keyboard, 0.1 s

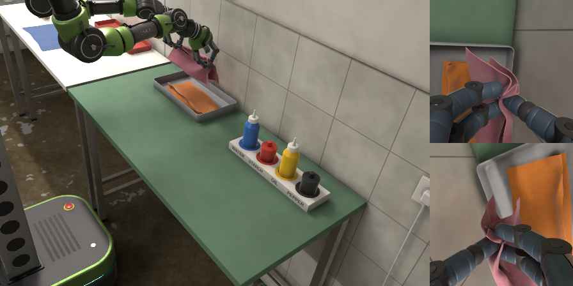R 23 655 1393, 29 93 24, -86 36 -37, 0, tips 0 -11 142, 12 2 146, -12 2 144. L -102 656 1554, 30 92 24, 74 -38 55, 0, tips 0 10 143, 12 -7 143, -12 -2 147. Base. Camera 845, 5 59 80, 100 -8 0

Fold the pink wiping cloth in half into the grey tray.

R> d12 f10 w3 L> d13 f9 w2 e1
